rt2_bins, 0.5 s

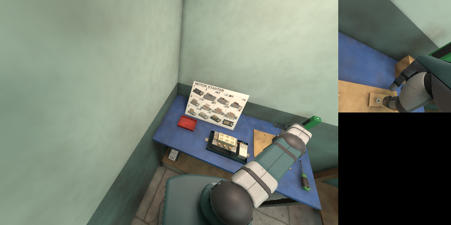R 549 -605 67, -3 -6 -100, 68 -74 3, 6, tips 15 32 124, 15 61 125, 7 44 74. Base. Camera 16 180 906, 62 6 -78, 9 -100 0

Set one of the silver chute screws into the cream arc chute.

0 125 130 112 134 122 115 229 128 126 128 128 130 128 128 128 128 128 128 128
